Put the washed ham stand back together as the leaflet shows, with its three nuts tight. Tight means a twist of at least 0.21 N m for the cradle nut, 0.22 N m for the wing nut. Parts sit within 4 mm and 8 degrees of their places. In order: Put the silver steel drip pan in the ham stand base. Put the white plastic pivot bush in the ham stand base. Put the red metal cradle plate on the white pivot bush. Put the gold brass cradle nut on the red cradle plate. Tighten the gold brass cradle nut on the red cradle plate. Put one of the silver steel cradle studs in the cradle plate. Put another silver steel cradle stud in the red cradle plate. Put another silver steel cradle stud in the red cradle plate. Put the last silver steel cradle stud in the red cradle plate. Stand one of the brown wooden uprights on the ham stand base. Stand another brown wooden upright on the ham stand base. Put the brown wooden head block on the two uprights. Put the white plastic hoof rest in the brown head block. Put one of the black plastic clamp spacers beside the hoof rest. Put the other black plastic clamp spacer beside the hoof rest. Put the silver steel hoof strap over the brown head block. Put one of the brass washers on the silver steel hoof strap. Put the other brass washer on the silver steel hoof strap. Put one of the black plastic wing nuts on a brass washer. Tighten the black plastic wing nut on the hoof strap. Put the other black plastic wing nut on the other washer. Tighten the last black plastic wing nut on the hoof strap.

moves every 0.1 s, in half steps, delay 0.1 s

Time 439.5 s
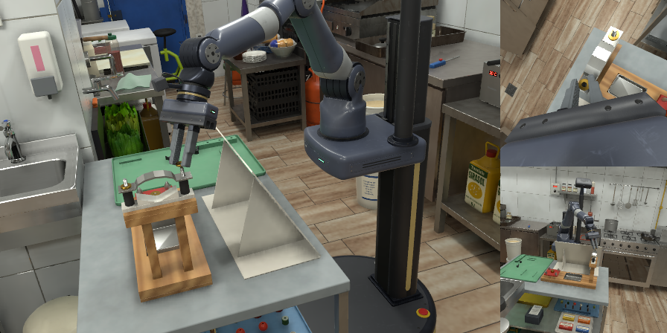C525 R453605471474585454413500549020e523536560

R501508502
R501506502
R502508504
R502508504
R501506502
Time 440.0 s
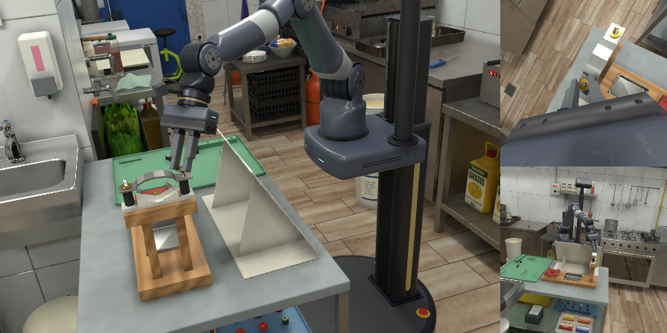C525 R453607470474585454413500549020e523537559

R501506502
R502508504
R502508504
R502512504
R501498502500500500500
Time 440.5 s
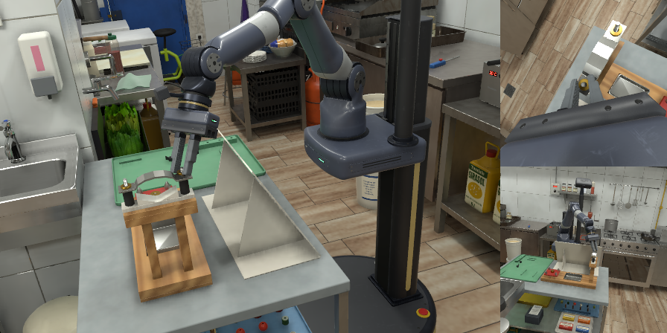C525 R453609470473584453413499549020e523537559

hold
hold
hold
hold
hold
R502498504499500498515
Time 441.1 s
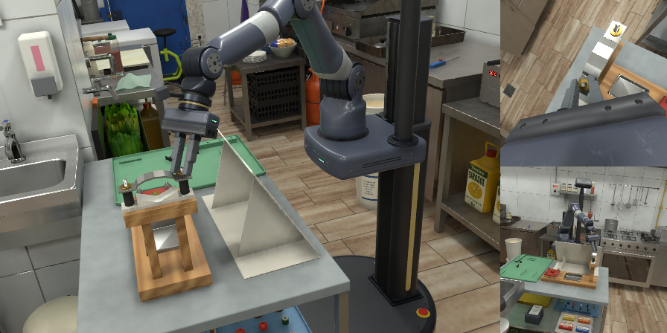C525 R453609470473584453413499549020e523537559

R502498504499500498513
hold
hold
hold
R501494502
R502488504
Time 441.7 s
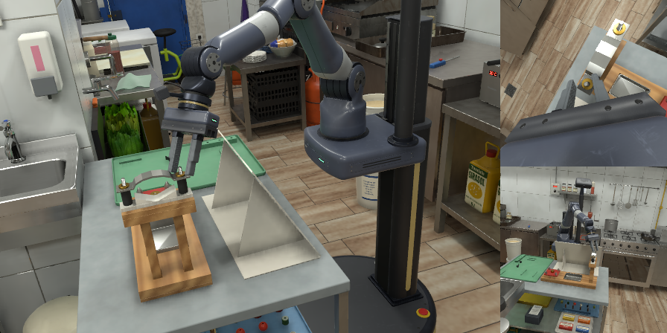C525 R453609470474584453413500549033e523537559

R502476504
R502466504
R501468502
R501476502
R501488502
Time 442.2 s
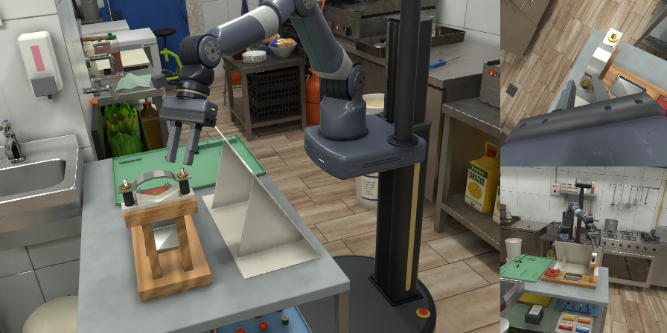C525 R453603470474584453413500549033e524536560

R502494504
hold
hold
R498494516502500499500
R499488536504500498507
R498486563505500498500
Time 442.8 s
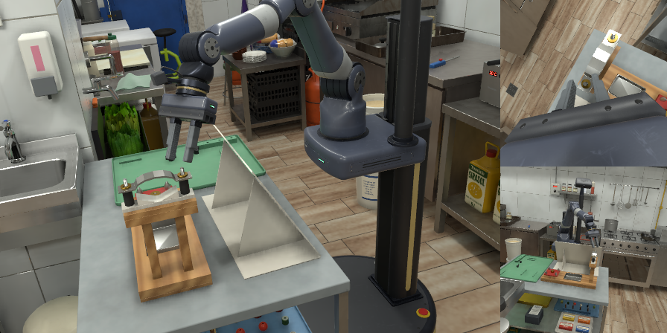C525 R452601472474585454413500549033e524536561

R493486587507500497500
R489490612509498496500
R490494628511498495500
R490498632511498495500
R490502634511498495500
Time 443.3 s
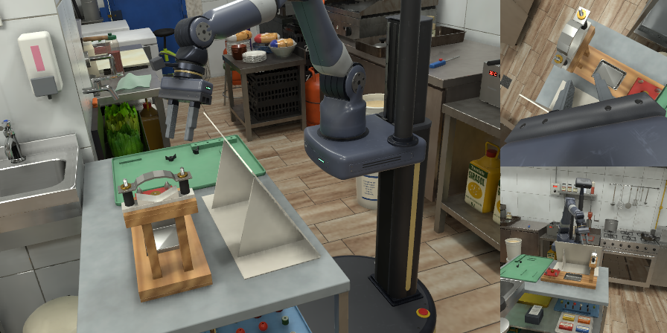C525 R450599497477589460412499548040e527527574

R489502635513498494500
R488502633513498494500
R489502635513498494500
R489502637513498494500
R489502635513498494500
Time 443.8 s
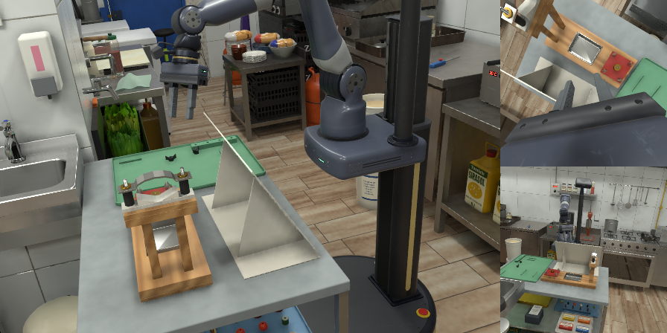C525 R447600533483593469411499546040e530521589

R488504633513498494500
R489512630511498495500
R490524628511498495500
R488540619511498495500
R489558611511498495500
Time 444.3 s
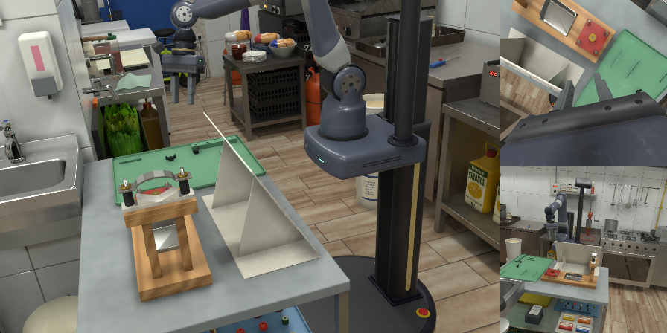C525 R444602569488597478410499544040e531520599

R489574606511498495500
R491584601509500496500
R492588598510500498500
R493588600510498498500
R492586598509498496500
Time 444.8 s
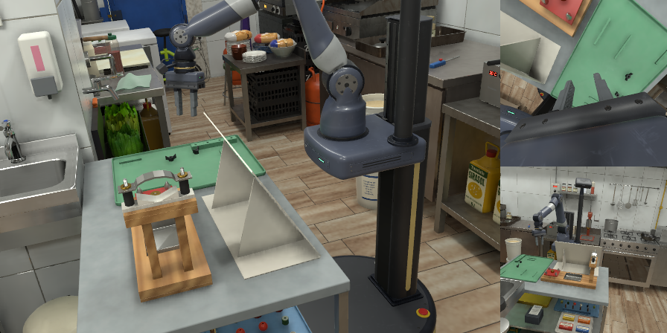C525 R442621596492599485410500543040e521524606

R492588598509498496500
R490588599509498496500
R491584596509500496500
R492582594510500498500
R494574584508498499500
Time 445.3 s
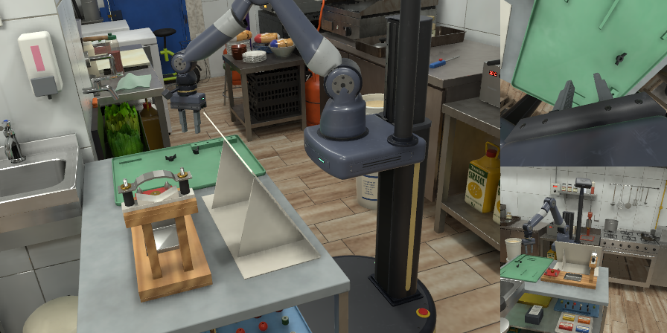C525 R439648625498600493409500541040e505535616

R494564575505498498500
R494554564505500498500
R495542548506500499500
R498530534
R501518522
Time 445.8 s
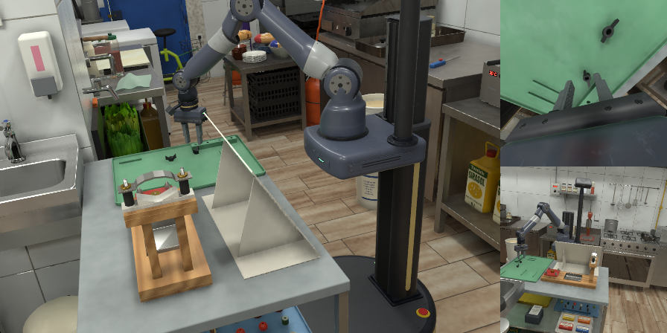C525 R438664643500600498408501540040e496547626

R499510513502500499500
R500504504
hold
hold
hold
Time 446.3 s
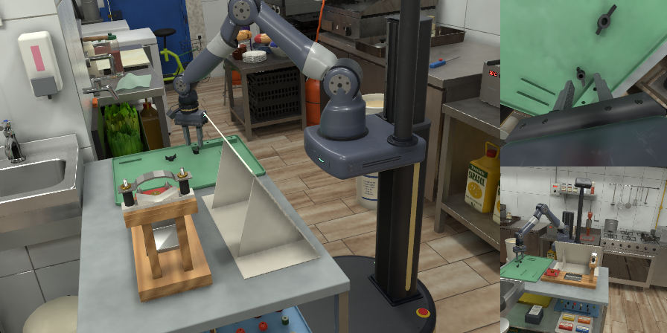C525 R437668648501600500408501540040e494549628

hold
hold
R503498497
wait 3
R502502499500500500495
R503504497
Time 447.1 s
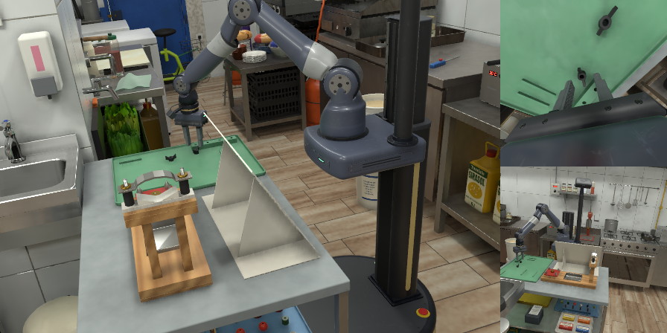C525 R438668647500600500408500540040e494549628

R502504495501500502494
R504506494
R504508494
R503508497
R501508497
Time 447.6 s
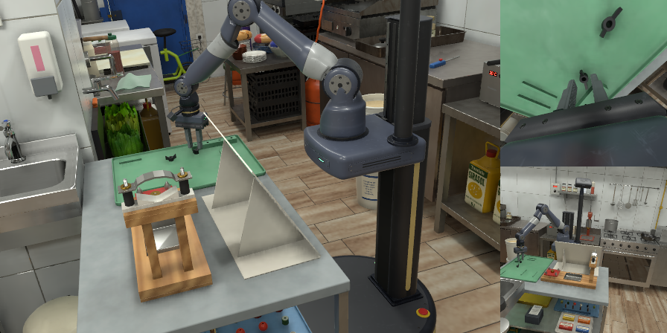C525 R438670646500600500408500540030e494549627

R502510499
R500510500
R501508502
R502510499
R502510499
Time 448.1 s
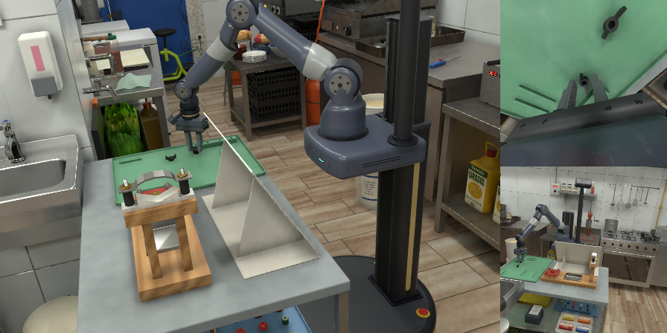C525 R438672646500600500408500540030e493551627

R502510499
R501508502
hold
hold
R502498499500500500495
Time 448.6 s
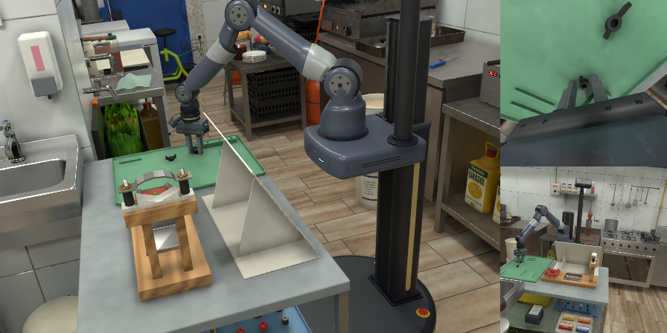C525 R438675646500600500408500540030e492553628

hold
R502498499500500500495
R502498499500500500495
R502498499500500500495
R502498499500500500495
